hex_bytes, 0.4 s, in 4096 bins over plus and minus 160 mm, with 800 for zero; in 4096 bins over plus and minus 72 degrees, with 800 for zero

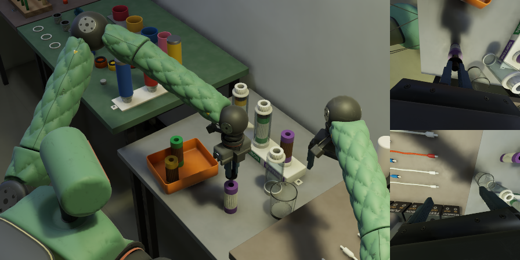R 346 1059 1054, 0 100 0, -81 0 58, 110. L 89 1213 1220, 0 100 0, 83 0 56, 15. Camera 1292, -1 65 76, 100 2 0

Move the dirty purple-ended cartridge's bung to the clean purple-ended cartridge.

8057FF7FE8008008000007F6803938800800800F07
